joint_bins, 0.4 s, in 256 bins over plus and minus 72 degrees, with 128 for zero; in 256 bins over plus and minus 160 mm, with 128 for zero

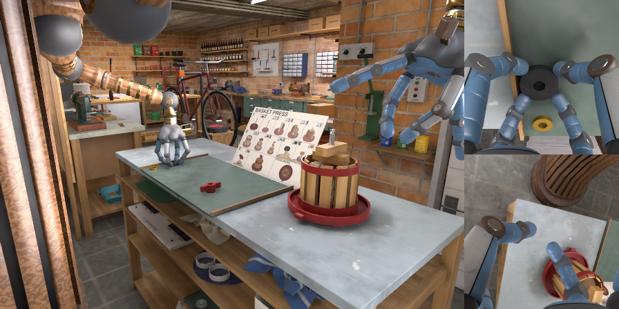R joints 83 111 -103 107 -52 90 138, 456 -496 329, -39 23 -89, 53 85 -1, 27, tips 0 -24 179, 146 0 158, 0 23 179, -146 0 157. L joints 81 82 -113 104 -104 70 -21, 552 526 26, 0 0 -100, 67 -74 0, 53, tips 0 36 179, 39 1 178, 0 -37 179, -35 0 179. Torso joints 465. Base. Camera -117 -721 439, 61 74 -27, 77 -64 -2

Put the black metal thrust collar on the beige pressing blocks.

128 128 128 128 128 128 128 35 128 128 128 128 128 128 128 128 128 128 128 128 128 128 128 128 128 128 128 66 128 126 128 128 128 128 128 128 128 131 128 128 128 128 128 128
